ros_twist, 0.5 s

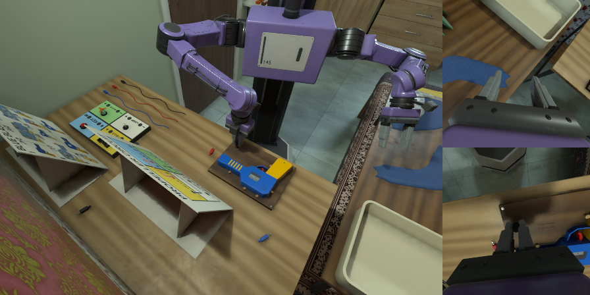R 462 -125 47, 0 0 -100, 39 92 0, 15. L 441 402 135, 61 9 -79, 15 -99 0, 61. Base. Camera 1034 -81 707, -62 -12 -78, -20 98 1

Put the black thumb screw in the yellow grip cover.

right_twist: {linear: {x: 0.000, y: 0.000, z: 0.075}, angular: {x: 0.00, y: 0.00, z: 0.00}}
right_gripper: {position: 0.000}
left_twist: {linear: {x: 0.000, y: 0.000, z: 0.000}, angular: {x: 0.00, y: 0.00, z: 0.00}}
left_gripper: {position: 0.061}
cmd_vel: {linear: {x: 0.000, y: 0.000}, angular: {z: 0.000}}
